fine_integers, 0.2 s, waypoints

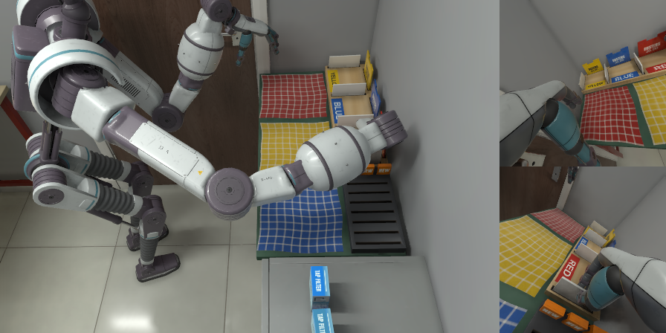R 801 -496 81, 1 0 -100, 44 90 0, 0, tips 21 46 153, 29 66 154, 6 67 155. L 654 -28 203, 0 0 -100, -100 0 0, 119, tips 21 14 152, 30 -130 154, 6 -130 154. Base. Camera 192 -1179 1125, 20 59 -78, 91 -41 -8
80053,-49584,8130,7030,30532,24,9,2120,4599,15311,2919,6602,15427,645,6695,15465,65388,-2792,20253,22217,-22209,0,11900,2141,1357,15192,2991,-12963,15359,580,-13016,15447,0,0,0

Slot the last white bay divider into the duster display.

80071,-49682,7730,7014,30550,13,0,2259,6039,14763,2899,5797,15127,657,6381,15332,65429,-2805,20222,22216,-22208,-8,11900,2141,1357,15192,2991,-12963,15359,580,-13016,15447,-2,-3,-2
